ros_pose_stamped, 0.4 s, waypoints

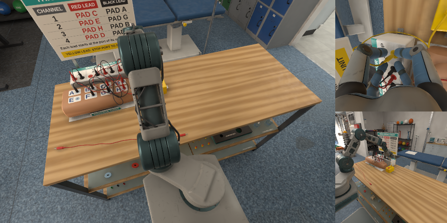R 746 88 951, 53 0 -85, -60 71 -37, 30, tips 0 -25 157, 24 0 157, 0 24 157, -25 0 157. Base. Head -18 56. Camera 8 141 1526, 53 -17 -83, -31 -95 0
pose: {position: {x: 0.7463, y: 0.0875, z: 0.9508}, orientation: {x: -0.367, y: 0.889, z: -0.105, w: 0.255}}
gripper: {position: 0.0295}
thumb: {thumb_x: 0.0000, thumb_y: -0.0246, thumb_z: 0.1571}
index: {index_x: 0.0242, index_y: 0.0000, index_z: 0.1573}
middle: {middle_x: 0.0000, middle_y: 0.0240, middle_z: 0.1570}
ring: {ring_x: -0.0249, ring_y: 0.0000, ring_z: 0.1570}
base: {forward: 0.0000, left: 0.0000, turn_left: 0.000}
head: {pan: -0.316, tilt: 0.975}

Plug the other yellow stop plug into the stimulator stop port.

pose: {position: {x: 0.7463, y: 0.0876, z: 0.9506}, orientation: {x: -0.367, y: 0.889, z: -0.104, w: 0.255}}
gripper: {position: 0.0276}
thumb: {thumb_x: 0.0000, thumb_y: -0.0220, thumb_z: 0.1571}
index: {index_x: 0.0219, index_y: 0.0000, index_z: 0.1573}
middle: {middle_x: 0.0000, middle_y: 0.0216, middle_z: 0.1570}
ring: {ring_x: -0.0223, ring_y: 0.0000, ring_z: 0.1569}
base: {forward: 0.0000, left: 0.0000, turn_left: 0.001}
head: {pan: -0.314, tilt: 0.974}
